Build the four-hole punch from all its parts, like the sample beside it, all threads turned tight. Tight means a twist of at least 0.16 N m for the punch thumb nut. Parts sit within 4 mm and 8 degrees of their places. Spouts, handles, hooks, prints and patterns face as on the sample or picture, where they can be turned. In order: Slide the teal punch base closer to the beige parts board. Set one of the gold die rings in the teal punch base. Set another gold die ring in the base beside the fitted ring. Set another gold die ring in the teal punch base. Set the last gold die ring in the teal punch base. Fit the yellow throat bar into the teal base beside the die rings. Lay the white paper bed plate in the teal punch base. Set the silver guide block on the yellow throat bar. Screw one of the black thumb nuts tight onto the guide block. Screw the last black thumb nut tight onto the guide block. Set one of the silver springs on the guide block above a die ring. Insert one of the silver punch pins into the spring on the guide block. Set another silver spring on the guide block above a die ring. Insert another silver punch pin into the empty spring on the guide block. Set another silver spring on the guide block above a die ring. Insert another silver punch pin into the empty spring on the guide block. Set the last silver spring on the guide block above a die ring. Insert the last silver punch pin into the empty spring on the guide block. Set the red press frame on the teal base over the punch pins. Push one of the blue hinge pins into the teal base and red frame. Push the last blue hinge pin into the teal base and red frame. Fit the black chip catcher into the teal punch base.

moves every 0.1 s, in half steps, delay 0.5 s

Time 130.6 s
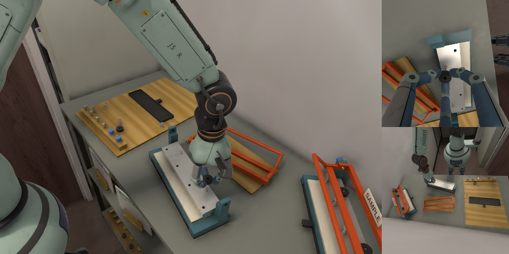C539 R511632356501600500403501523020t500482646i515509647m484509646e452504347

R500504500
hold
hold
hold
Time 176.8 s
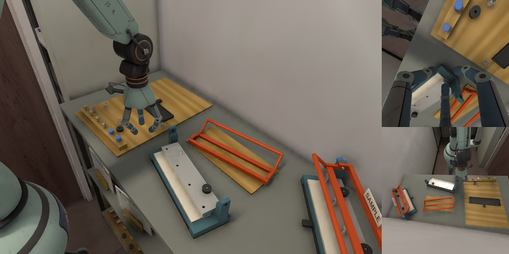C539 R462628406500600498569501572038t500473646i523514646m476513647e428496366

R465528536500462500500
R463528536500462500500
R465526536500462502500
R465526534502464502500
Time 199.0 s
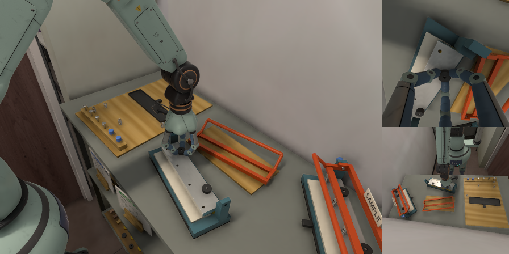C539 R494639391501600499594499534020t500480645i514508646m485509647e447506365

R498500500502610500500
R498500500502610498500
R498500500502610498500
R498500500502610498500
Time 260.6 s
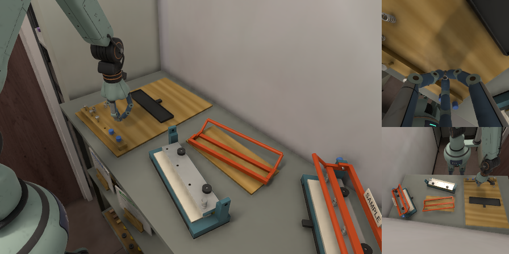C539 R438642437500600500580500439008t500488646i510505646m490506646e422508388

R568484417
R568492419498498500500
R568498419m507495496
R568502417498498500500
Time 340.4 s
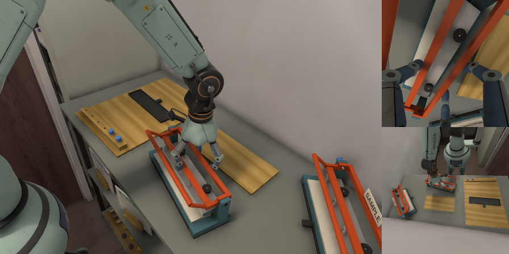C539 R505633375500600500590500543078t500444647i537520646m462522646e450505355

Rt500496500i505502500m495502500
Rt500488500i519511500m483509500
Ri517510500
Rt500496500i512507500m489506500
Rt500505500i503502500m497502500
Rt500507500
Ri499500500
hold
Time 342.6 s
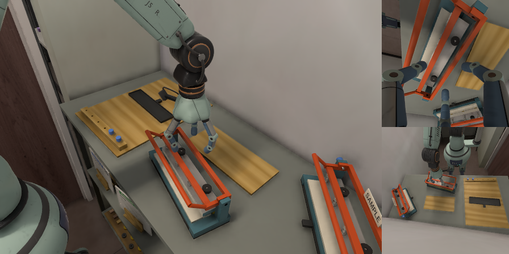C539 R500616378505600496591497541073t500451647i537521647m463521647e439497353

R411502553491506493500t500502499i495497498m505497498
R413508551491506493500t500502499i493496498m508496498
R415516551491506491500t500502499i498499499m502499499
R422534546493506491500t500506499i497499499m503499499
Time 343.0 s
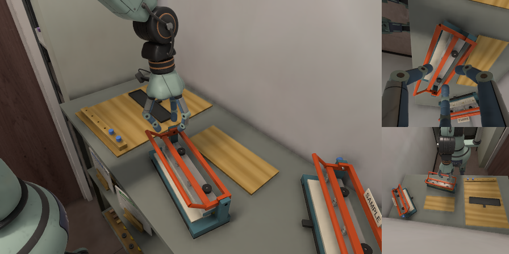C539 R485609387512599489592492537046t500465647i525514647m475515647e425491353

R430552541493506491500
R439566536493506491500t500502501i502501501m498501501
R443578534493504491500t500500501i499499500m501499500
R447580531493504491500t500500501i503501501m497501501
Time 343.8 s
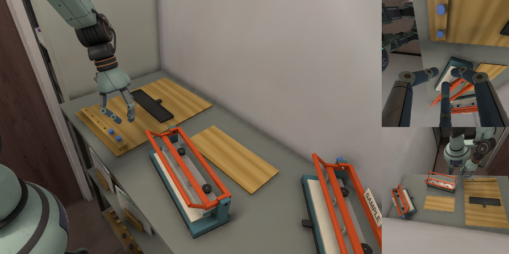C539 R450622407526593474593483531029t500476646i518511646m481511646e416494369

R492514505
R498504500500500500500
R500500500
hold
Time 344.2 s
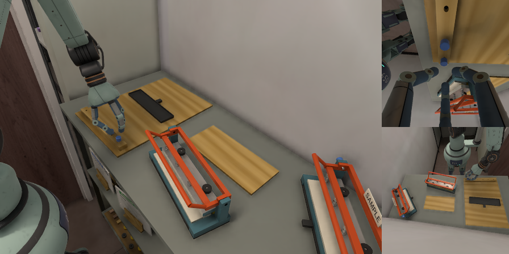C539 R440637412531590468593478530031t500476646i520512647m479512646e414504387

hold
hold
R502502498
R502506498
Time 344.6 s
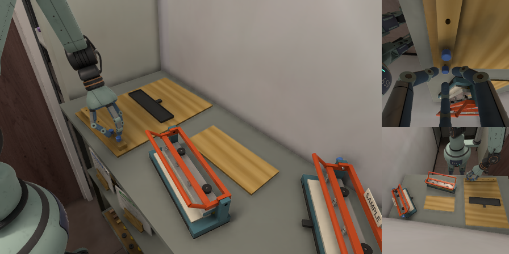C539 R439640413532589468593477529031t500476646i520512647m479512647e414507391

R504512496
R507518493
R507520493
R505516493
R506512495
R504508498
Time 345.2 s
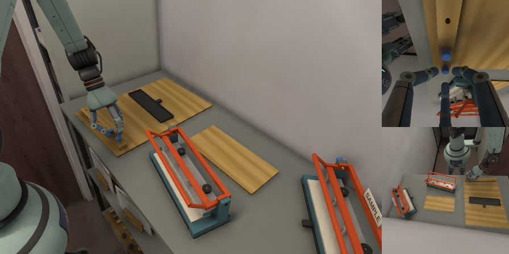C539 R439640413532589468593477529031t500476646i520512647m479512647e414508392

hold
hold
Rt500505500i496497500m504498500
hold
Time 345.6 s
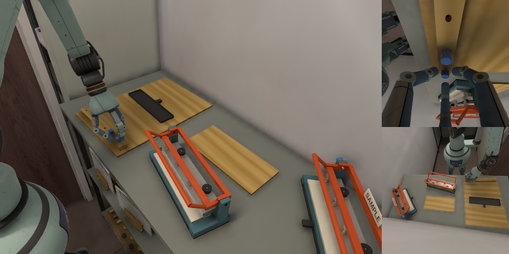C539 R440644412532589468593478529031t500476646i520512647m479512647e415510393

Rt500505500i495497500m505497500
Rt500505500i495498500m505497500
Rt500505500i495498500m505497500
Rt500505500i495497500m505497500
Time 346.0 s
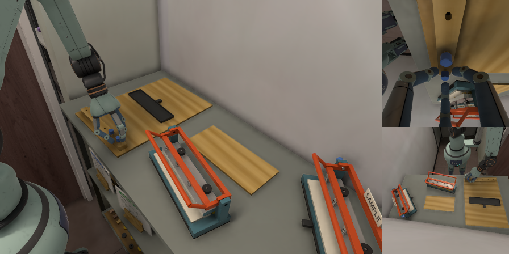C539 R441645411532589468593477529031t500476646i520512647m479512647e416510394

Rt500499500i499499500m505497500
Rt500503499i496497498m504498498
Rt500507497i491495495m508495495
Rt500510495i488493493m510494493
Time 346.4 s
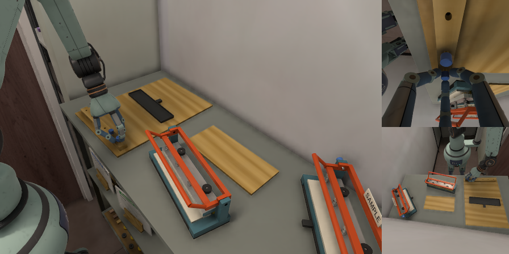C539 R441645411532589468593477529019t500483647i515509647m485509647e416510394

Rt500507496i490495494m508496495
Ri491495495
Rm507496496
hold
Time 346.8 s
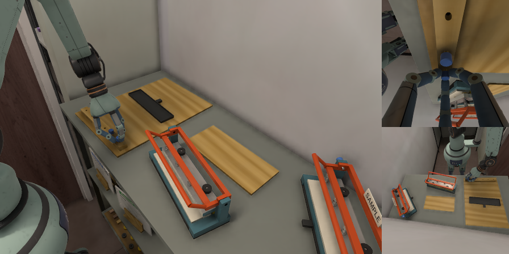C539 R441645411532589468593477529015t500484647i514508647m487507647e416510394

hold
R500498500
R500496500t500507497i490494495m508495496
R500488500t500508497
R500480498
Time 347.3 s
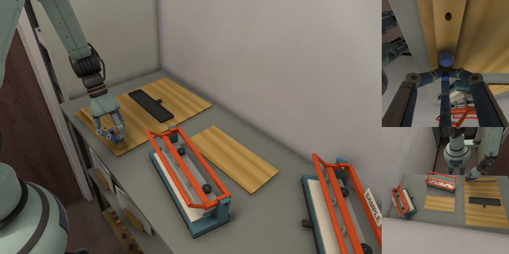C539 R441645411532589468593477529014t500485646i513508646m487507646e416510394

R500470498m509495495
R500462500t500508496i489494494
R500452500502500502500i489493494m509494495
R502442500504500504500t500509496
R502428498511502507500m509494495
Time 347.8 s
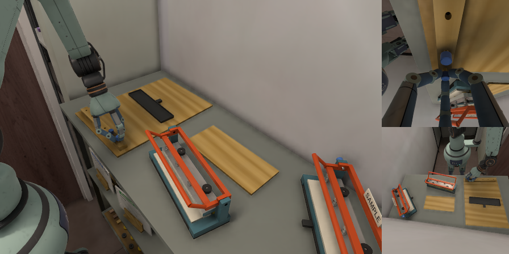C539 R441644411532589468593477529014t500485646i513507646m487507646e415509393

R502418496517504508500
R507414491521504510500i488493494m510494495
R517418484523504514500i488492493
R531434469526504515500
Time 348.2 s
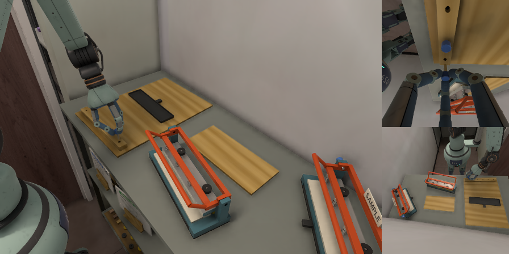C539 R441636411531590469593478529013t500485646i513508646m488507646e414504387

R548454453526504515500
R564476437526504515500
R571492430523504514500
R577498426523504514500
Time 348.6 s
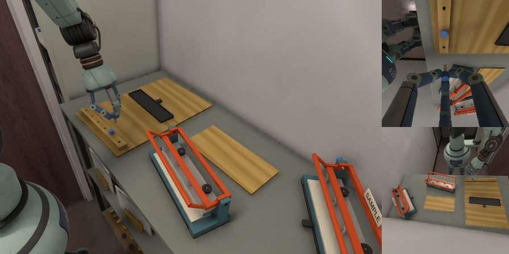C539 R441618411525595480595480525013t500485646i513508646m488507646e412493368

R579500424524504516500
R580502420526504515500
R579502422526504515500
R579502424524504516500
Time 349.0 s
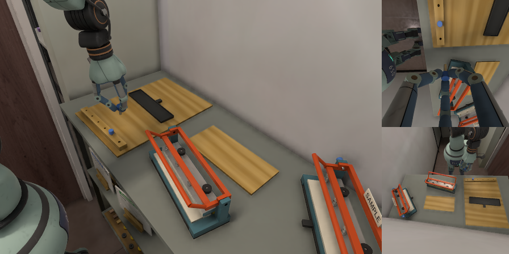C539 R451608402513599499598487518013t500485646i513507646m488507646e410486348

R581502422524504516500
R581502422524504516500
R579502422522504516500
R579502422524504516500t500510495m509494495
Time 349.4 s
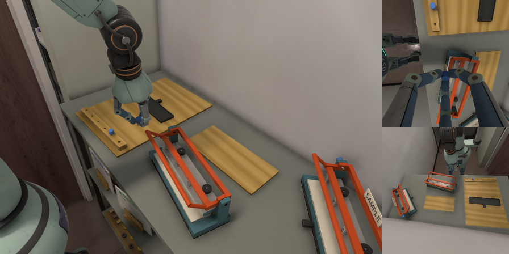C539 R468608385501598518599496513013t500485646i513507646m488507646e412486343

R577502424524502516500
R579504422524502518500
R579504422522504518500
R577504424522504518500
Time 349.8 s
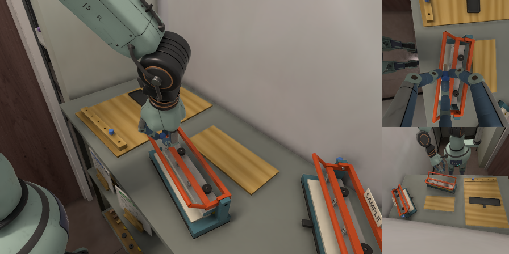C539 R485608369490593536599507509013t500485646i513507646m488507646e427490341

R575504426524504518500
R573510428524504518500
R568518435522502518500
R553538450522502520500
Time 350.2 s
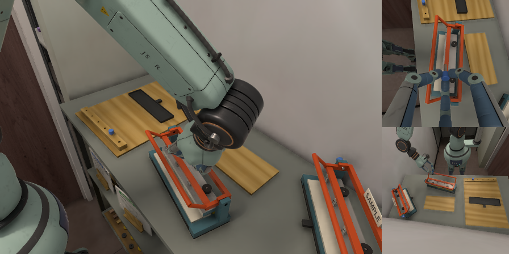C539 R502608352479582553598518509013t500485646i513507646m488507646e449500331

R539560464524504520500
R522578482524504518500
R509586493520502516500
R502580500516500515500
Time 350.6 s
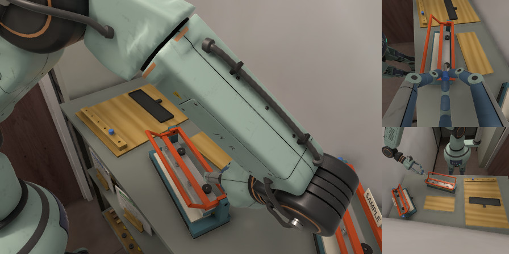C539 R518609336471568567595530511013t500485646i513507646m488507646e467518317

R500562502513502511500
R500536502509502505500
R500518500
R500506500500500502500
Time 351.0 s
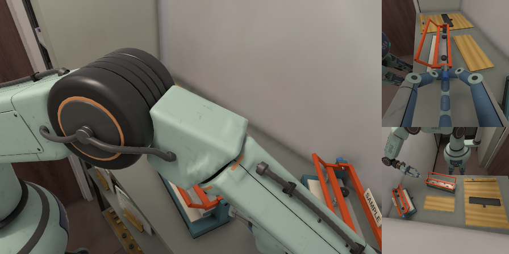C539 R527620327463550578590541516013t500485646i513507646m488507646e480544306

hold
hold
hold
hold
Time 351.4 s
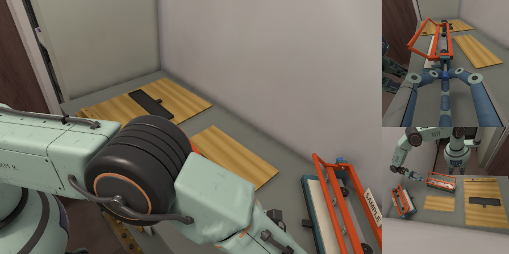C539 R527633328460539583586547520013t500485646i513507646m488507646e484562303

R498500502502500500500
R497500506
R495500511502500502500
R493498515504500502500
R491500515
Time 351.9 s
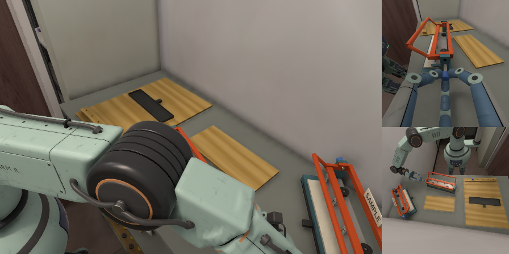C539 R527634328460538583586548520013t500485646i513507646m488507646e484563303

R493500511
R495500509
R497500508t501510495i488491493m508494496
R497500508
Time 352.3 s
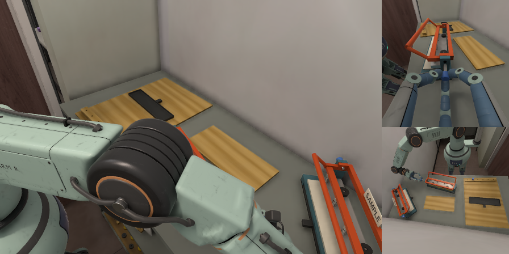C539 R526634329459537584585548520013t500485646i513507646m488507646e484562304

R497500506500498500500
hold
hold
hold
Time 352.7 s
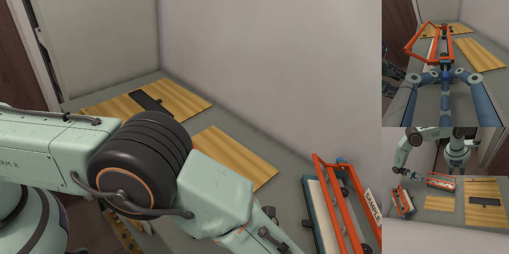C539 R525634332460536584585548521013t500485646i513507646m488507646e484560305

R500500502500498500500
R499500506500496500500
R497500510500492500500
R495500513500490502500
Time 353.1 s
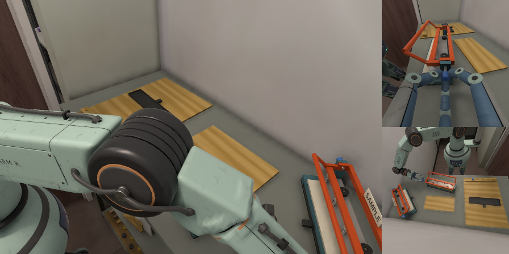C539 R524634333459536584585548522013t500485646i513507646m488507646e484560306

R495500513502496502500
R493500511502502500500
R493500507500506500500
R494500505500506500500t501508496i491493495m506496497
Rt500503499i497498498m502499499
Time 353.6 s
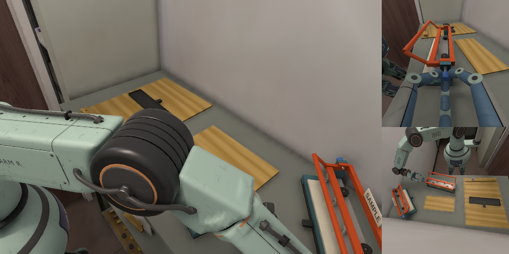C539 R524634333456536582585548524013t500485646i513507646m488507646e485561307

Rt500499500i501500500m499500500
Rt500496500i503501500m497501500
Rt500494500i505502500m496502500
Rt500492500i507503500m494504500
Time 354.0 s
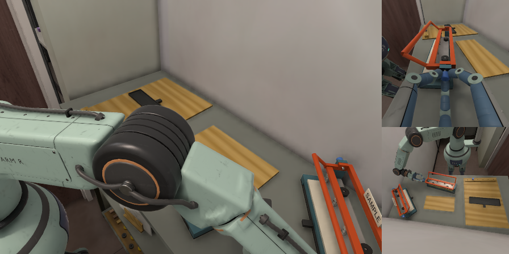C539 R523634336456535583584548525013t500485646i513507646m487507646e485559308

Rt500495501i508504501
Ri509504501
Ri508503502
Ri502501501
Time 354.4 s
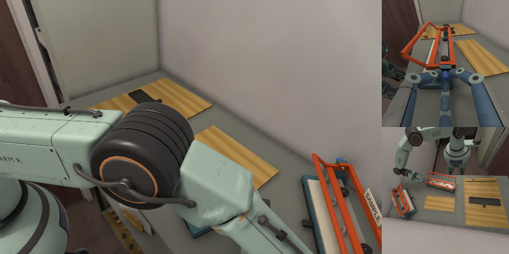C539 R523634336457535583585548523016t500484646i514509646m486508646e485559307

Ri498499500
hold
hold
R502500496
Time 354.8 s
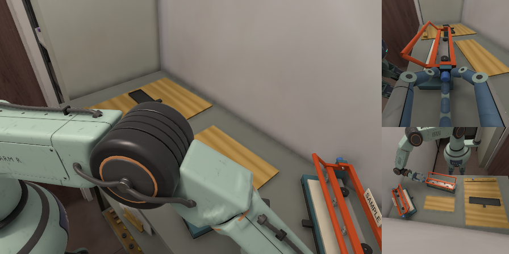C539 R523634336457535583585548524029t500477647i519512646m480511646e485559308

R503500494
R505496489
R507492487
R505486489
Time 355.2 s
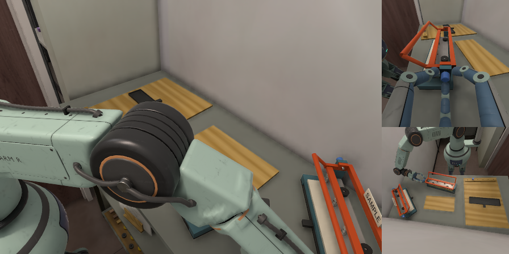C539 R523634336457535583585548524031t500477647i521512647m480512646e485559308

R502478496
R500476502
R498480504
R497488506
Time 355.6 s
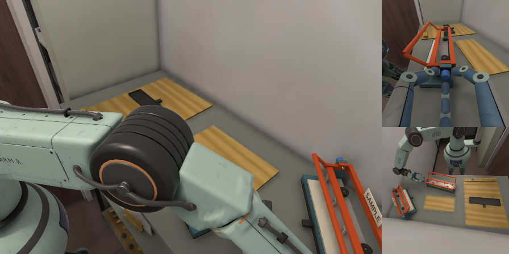C539 R524633334457535583585548524030t500477647i520512646m480512646e485559307

R495496511
R495498511
R495498513
R495498511m501499500
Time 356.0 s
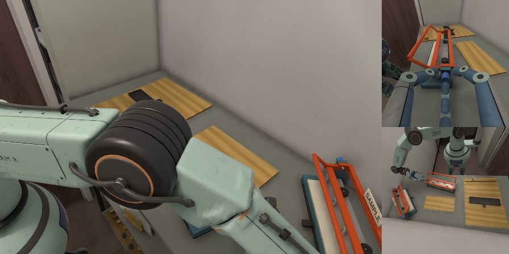C539 R524629333457535583585548523030t500477647i520512646m480512646e484557306

R497500508
R497500506
hold
hold
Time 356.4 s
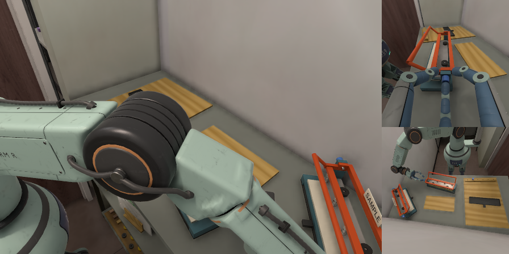C539 R523628335457535583585548523031t500477647i520512646m479512646e484555307

Rm503498500
hold
Rm503497500
Rm503497500
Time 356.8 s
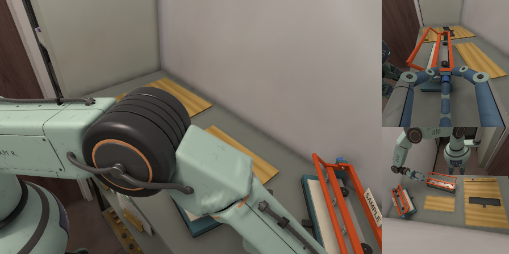C539 R523627336457535583585548523031t500477647i520512646m479513646e483553308

Rm504497500
R500500500
R501494494500500500500
R501486488498500498500t500499500i501500500m502498499
R496470480495500494500m499500499
R489454475491500493500m497502499
R476440480485500487500m497502500
R463432492480500484500
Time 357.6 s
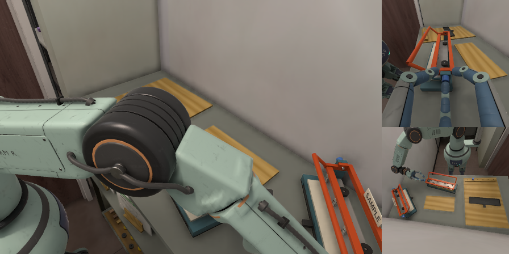C539 R523627336457535583585548523030t500477647i520512646m481511647e484553308

R447442511478498482500
R437460534478498482500
R429476555478496482500
R422488568476496482500
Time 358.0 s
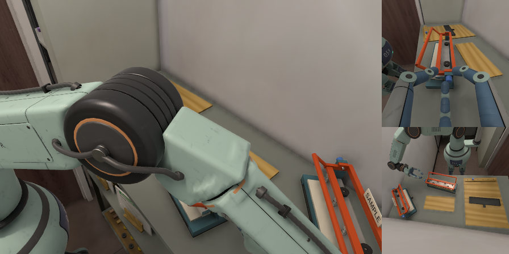C539 R521620331459542581587545521031t500476647i521512646m481511646e481546307

R419494576476496482500
R419496578476496482500
R418498581476498482500
R417498579476498482500
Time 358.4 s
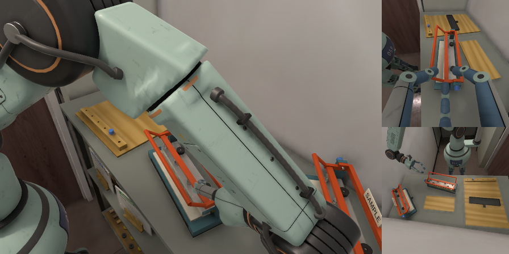C539 R509609336466559573593535515032t500476647i521512646m479512646e468521313

R419498576476496482500
R419498578476496482500
R419498578478496484500
R419496578478496484500
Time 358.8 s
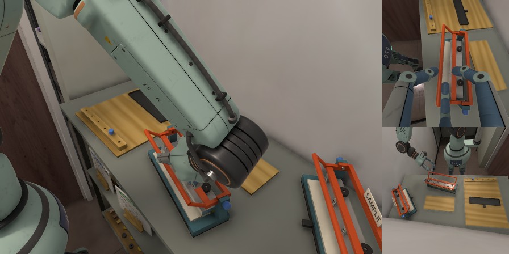C539 R492608352474576560596524512032t500476647i521512646m479512647e450501327

R419496578476496482500
R419498578476496484500
R417500579476496484500
R419500578476496484500
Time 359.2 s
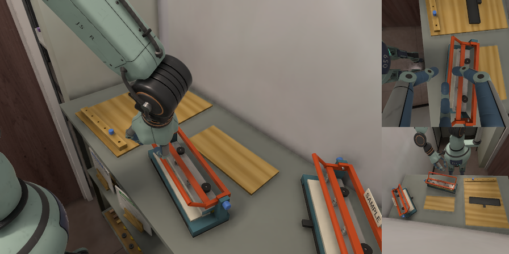C539 R474608369484589544599512510032t500476647i521512646m479512647e428490339

R419498578477496486500
R419498578477498486500
R422502580476498484500
R424506580476496484500
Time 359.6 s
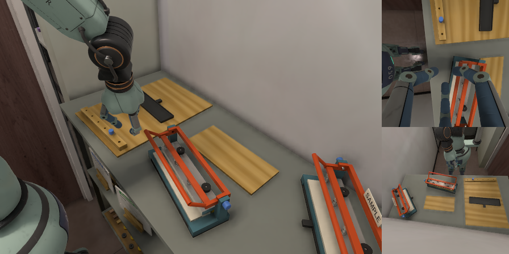C539 R457608385496597526599501512032t500476647i521512646m479512647e408485340

R437518571477496486500
R454536559475496486500
R477560547475496486500
R496580537475498486500
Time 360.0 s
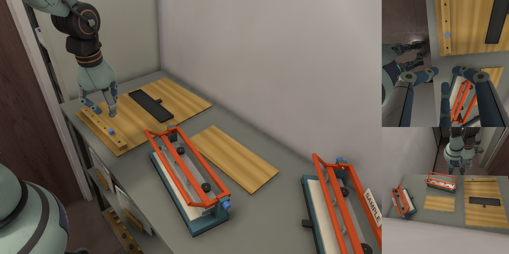C539 R439608402507599508598491516032t500476647i521512646m479512647e405484340

R511590527477498486500
R516596520479496488500
R516582517483496490500
R511558511487498491500
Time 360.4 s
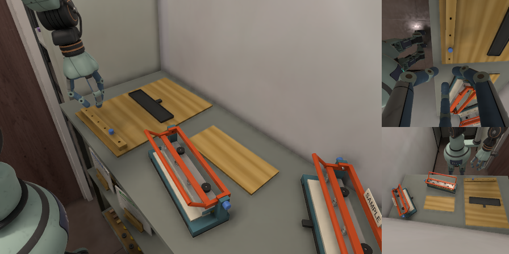C539 R427614416519598489596483522032t500476647i521512646m479512647e407489359

R507534505491498495500
R504514502
R502504500
hold
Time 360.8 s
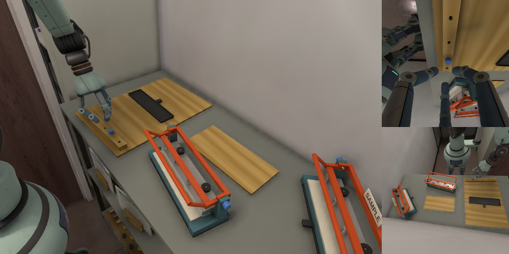C539 R429634421529592472594479527032t500476647i521512646m479512647e409502386

hold
hold
hold
R502502498
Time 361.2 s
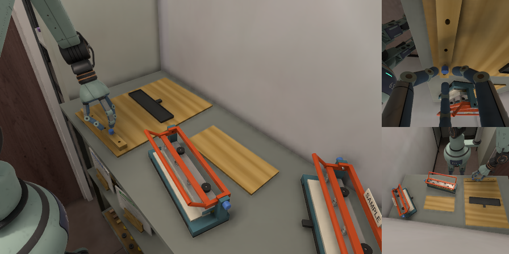C539 R431640422532589468593477529032t500476647i521512646m479512647e409510396

R502506498
R504512496
R505516493
R507518491
R505518493
R504514496
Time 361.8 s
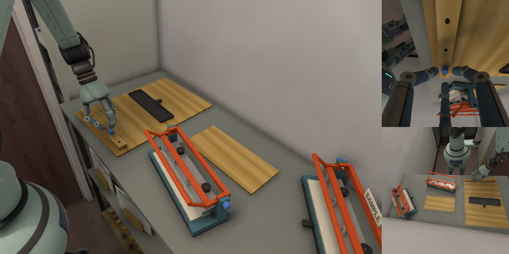C539 R431640422532589468593477529032t500476647i521512646m479512647e409510396

R502506498
R502502500
hold
Rt500506499i496498500m504498500
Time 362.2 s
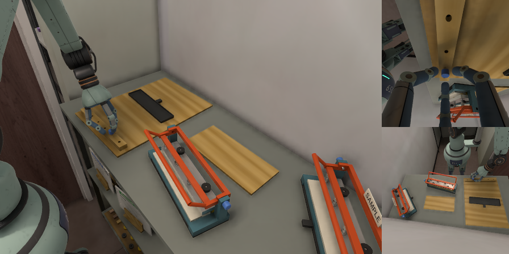C539 R432644421532589468593477529032t500476647i521512646m479512647e410512397

R500500500
Rt500506500i496498500m504498500
Rt500504500i496498500m504498500
Rt500504500i496498500m504498500
Rt500505500i496498500m504498500
